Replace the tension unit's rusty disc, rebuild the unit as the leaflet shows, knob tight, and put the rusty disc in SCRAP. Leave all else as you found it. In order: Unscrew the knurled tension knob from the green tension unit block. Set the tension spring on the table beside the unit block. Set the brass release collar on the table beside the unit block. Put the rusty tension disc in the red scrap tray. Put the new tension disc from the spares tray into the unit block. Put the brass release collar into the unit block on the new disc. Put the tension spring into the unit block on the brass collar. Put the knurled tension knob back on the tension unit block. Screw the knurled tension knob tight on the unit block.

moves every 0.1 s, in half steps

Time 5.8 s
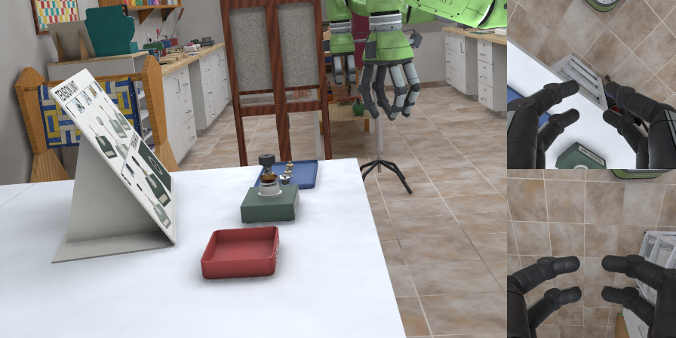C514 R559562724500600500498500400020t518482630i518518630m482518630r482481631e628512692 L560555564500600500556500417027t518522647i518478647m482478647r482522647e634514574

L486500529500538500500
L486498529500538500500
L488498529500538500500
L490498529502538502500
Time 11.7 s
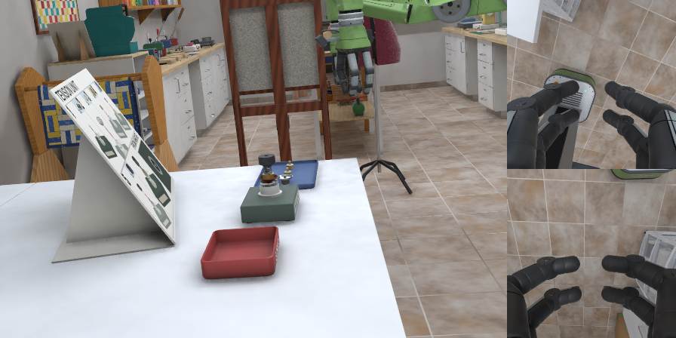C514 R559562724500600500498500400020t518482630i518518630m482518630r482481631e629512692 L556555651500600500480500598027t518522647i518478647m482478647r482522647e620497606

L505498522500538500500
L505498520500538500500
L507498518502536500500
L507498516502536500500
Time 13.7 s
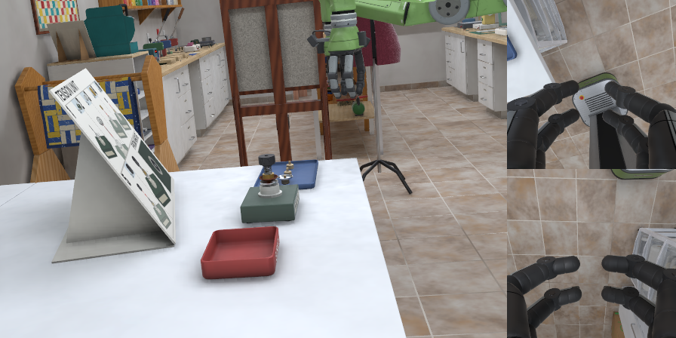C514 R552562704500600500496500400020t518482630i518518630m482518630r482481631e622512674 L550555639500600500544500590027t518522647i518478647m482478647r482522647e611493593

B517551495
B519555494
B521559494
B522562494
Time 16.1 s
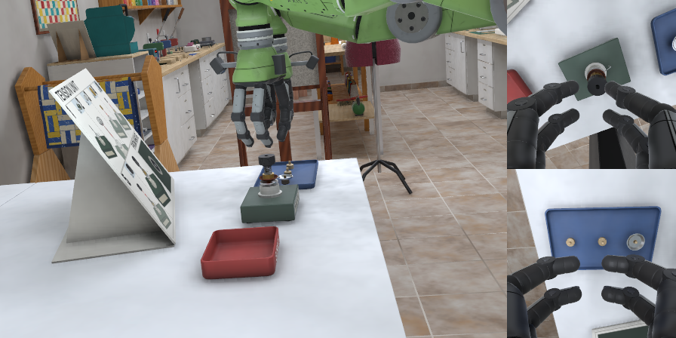C514 R508562593500600500487500401020t518482630i518518630m482518630r482481631e574512555 L500555528500600500552500586027t518522647i518478647m482478647r482522647e556493475

hold
hold
hold
hold
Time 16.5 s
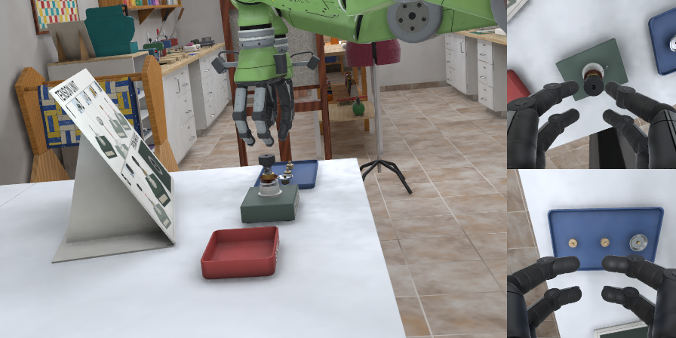C514 R509562594500600500487500401020t518482630i518518630m482518630r482481631e574512555 L500555529500600500552500586027t518522647i518478647m482478647r482522647e556493475

hold
hold
hold
L502506504500516500500t500499500i500501500m500501500r500499500
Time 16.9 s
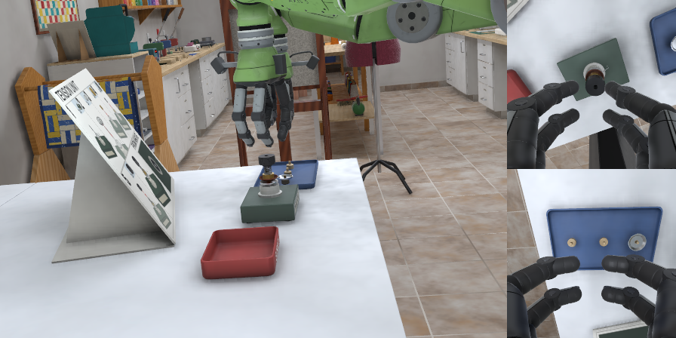C514 R508562593500600500487500401020t518482630i518518630m482518630r482481631e574512555 L500555529500600500553500585027t518522647i518478647m482478647r482522647e556493475

Re498498502 L502514506500530500500t500497499i500504499m500504499r500496499e494518506
L500524506500536500500t500489496i500515495m500515495r500485495
L500530504500536500500t500497499i500504499m500504499r500496499
L502526502502536500500t500491498i500512496m500512496r500488496
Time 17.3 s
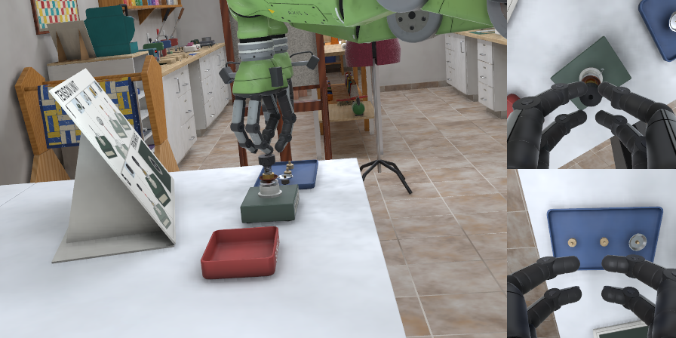C514 R508562593500600500487500401020t518482630i518518630m482518630r482481631e574512555 L500561531500600500574500567012t518515645i518487644m482487644r482513644e555496476

L504524498502538500500t500504503i500494503m500494503r500506503
L504518496500538502500t500504502
L502516496500534502500t500506502
L502508498502520500500i500496501
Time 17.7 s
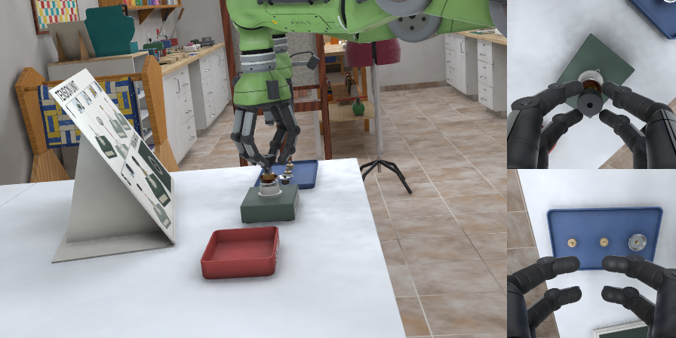C514 R508562593500600500487500401020t518482630i518518630m482518630r482481631e574512555 L500565530500600500589500546020t518518647i518482647m482482647r482518647e555497476

hold
L502498498500500500500
hold
L502498498t500497500i500503500m500503500r500497500
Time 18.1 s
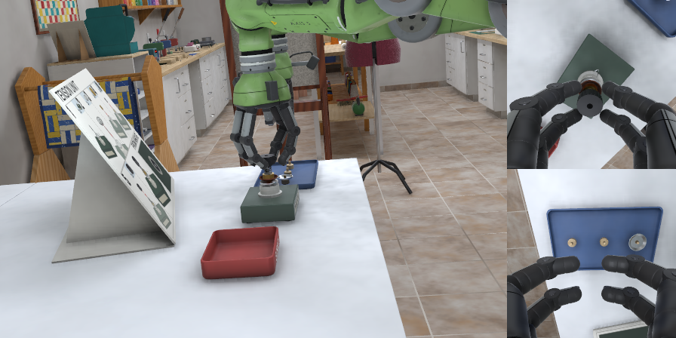C514 R508562593500600500487500401020t518482630i518518630m482518630r482481631e574512555 L500565531500600500589500545021t518518647i518481647m482482647r482518647e555497476

L500498498t500494500i500506500m500506500r500494500
L498498496e496506502
Re496500502 L500498496t500494500i500506500m500506500r500494500e498510500
Lt500495500i500506500m500506500r500494500
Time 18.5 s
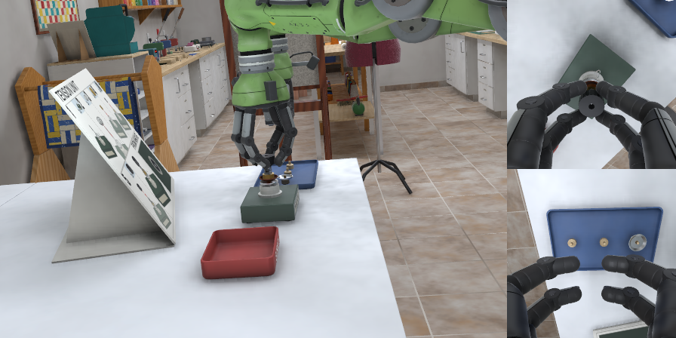C514 R508562593500600500487500401020t518482630i518518630m482518630r482481631e574512555 L499565531500600500589500545008t518511647i518488647m482488647r482512647e555498476

L502498498500498500500t500495500i500506500m500506500r500494500
L502498498500496500500t500494500i500506500m500506500r500494500
L502498498500492502500t500498499i500504498m500504498r500496498
L502500498500486502500t500495497i500508496m500508496r500492496
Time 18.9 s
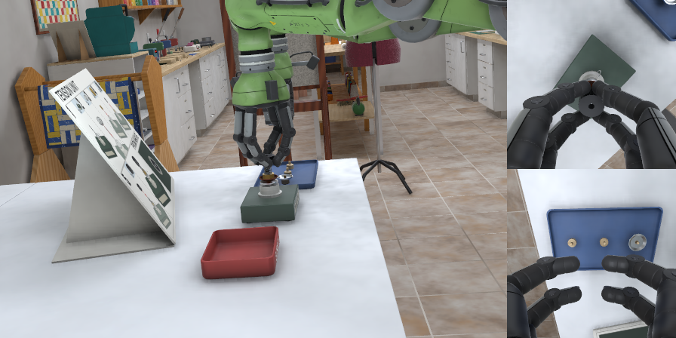C514 R508562593500600500487500401020t518482630i518518630m482518630r482481631e574512555 L500565531500600500587500550001t519508647i518491647m482492647r482508647e555499476

L502500498500476500500t500493495i500513493m500512493r500487493
L502498498500470500500t500492496i500513494m500513494r500487494
L502496498500474500500t500492497i500513494m500513494r500487494
L502496498500474500500r500487494
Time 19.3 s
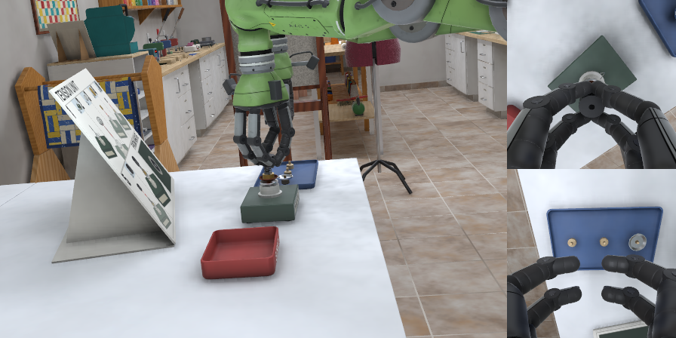C514 R508562593500600500487500401020t518482630i518518630m482518630r482481631e574512555 L499565531500600500575500566000t519506646i518493646m482494646r482507646e555500477

L502496498502444500500
L502496498502410502500
L502496498500394500500
L502498498500390500500
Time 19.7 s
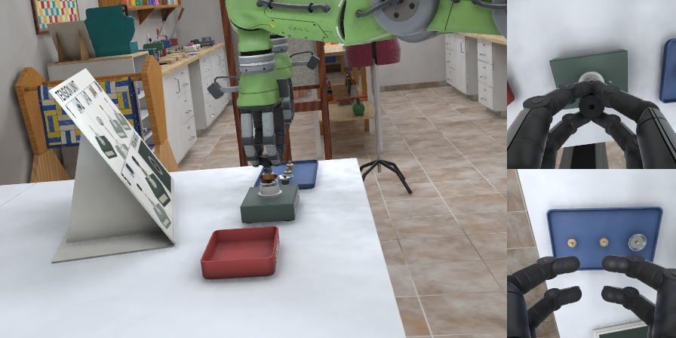C514 R508562593500600500487500401020t518482630i518518630m482518630r482481631e574512555 L499565531500600500518500598000t519506646i518493646m482494646r482507646e555503476

L502498498500390500500
L502496498500390500500
L502496498500390500500
L502498498500392500500
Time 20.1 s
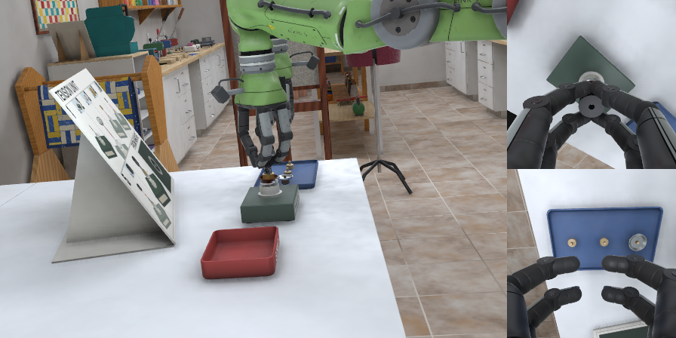C514 R508562593500600500487500401020t518482630i518518630m482518630r482481631e574512555 L500565531500600500439500579000t519506646i518493646m482494646r482507646e555508476

L502498498498392500500
L502498498498392500500
L502498498500390500500
L502498496500390500500
